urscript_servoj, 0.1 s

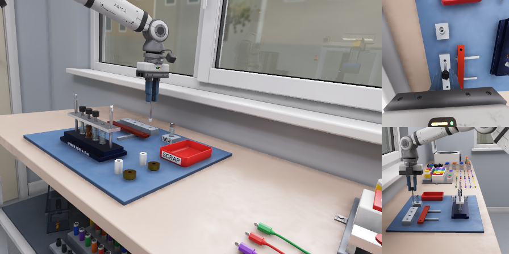R joints 19 42 66 0 71 -108, 686 -215 141, 1 0 -100, -100 1 -1, 17. Torso joints 429. Base. Camera 68 -847 284, 78 57 -26, 61 -79 10
servoj([0.3305, 0.7410, 1.1589, 0.0011, 1.2333, -1.8867])
rq_move(216)
set_torso([0.429])
set_base([0.000, 0.000, 0.0000])

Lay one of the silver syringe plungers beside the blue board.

servoj([0.3305, 0.7488, 1.1593, 0.0008, 1.2258, -1.8867])
rq_move(230)
set_base([0.000, 0.000, 0.0001])
